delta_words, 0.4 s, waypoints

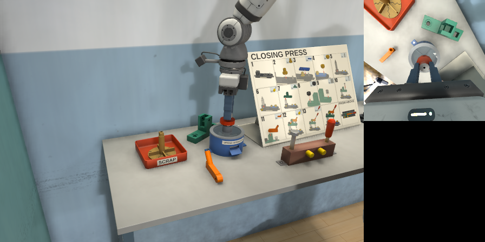R 132 293 717, 0 100 0, 30 0 95, 24. Camera 408, 0 40 91, 100 0 0

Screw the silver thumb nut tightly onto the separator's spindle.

R down 2 ccw 7 open 13
